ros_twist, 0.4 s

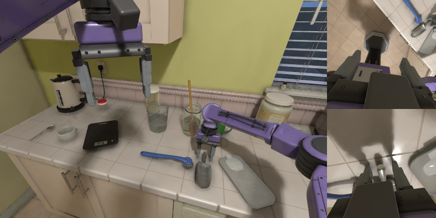R 544 -370 18, -15 10 -98, -56 -83 0, 48. L 423 -39 431, 0 0 -100, 0 -100 0, 94. Head -19 30. Camera 136 -30 557, 82 -28 -51, -33 -95 0

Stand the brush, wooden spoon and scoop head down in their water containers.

right_twist: {linear: {x: -0.001, y: -0.001, z: -0.002}, angular: {x: 0.00, y: 0.00, z: 0.00}}
right_gripper: {position: 0.008}
left_twist: {linear: {x: 0.000, y: 0.000, z: 0.000}, angular: {x: 0.00, y: 0.00, z: 0.00}}
left_gripper: {position: 0.094}
head: {pan: 0.00, tilt: 0.00}
